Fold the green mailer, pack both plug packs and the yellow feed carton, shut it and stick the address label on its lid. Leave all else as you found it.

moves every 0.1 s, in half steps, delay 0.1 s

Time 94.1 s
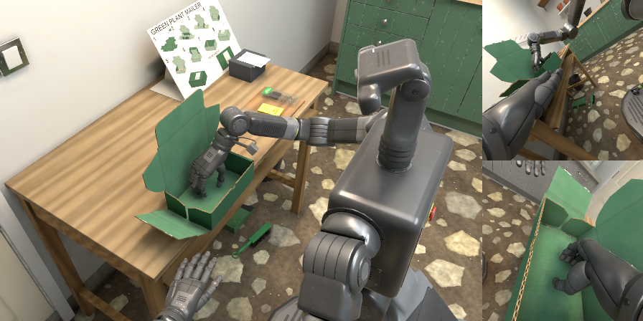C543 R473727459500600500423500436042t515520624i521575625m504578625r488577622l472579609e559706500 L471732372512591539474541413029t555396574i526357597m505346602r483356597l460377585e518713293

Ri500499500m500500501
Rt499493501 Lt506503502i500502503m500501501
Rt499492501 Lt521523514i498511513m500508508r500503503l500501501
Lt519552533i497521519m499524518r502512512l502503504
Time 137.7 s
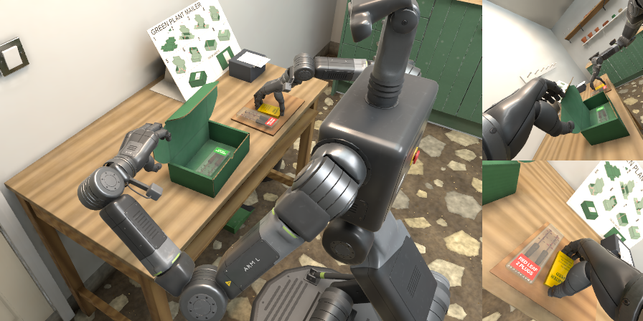C543 R523725556500600500410500544081t516500625i521596626m504597625r487595622l472594607e624678541 L447667434522575563475567430056t515489624i521418625m504418625r487417622l472415609e477695355

hold
hold
R500472498
R497442496
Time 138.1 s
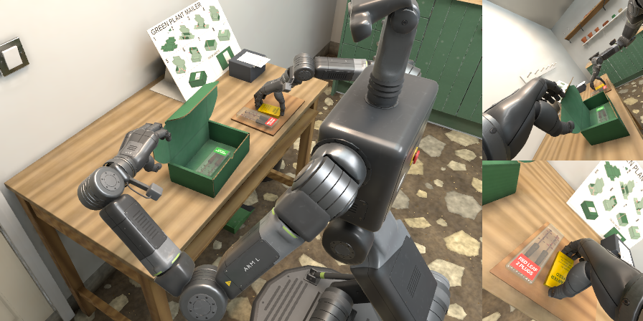C543 R523725556500600500410500544081t515500625i521595626m504596625r487595622l472592608e624678541 L447667434522575563475567430056t515489624i521418625m504418625r487417622l472415609e477695355

R490406490
R479394475
R459412452
R441446429500502500500
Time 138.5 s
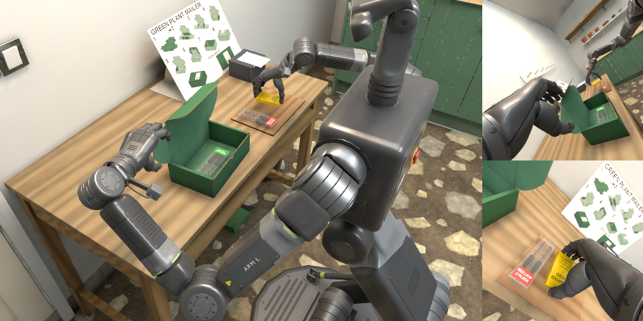C543 R520707553500600500410500544081t515500625i521595626m504596625r487595622l472592608e621675544 L447667434522575563475567430056t515489624i521418625m504418625r487417622l472415609e477695355

R428476411
R421488406500502500500
R420494402500502500500
R422494402
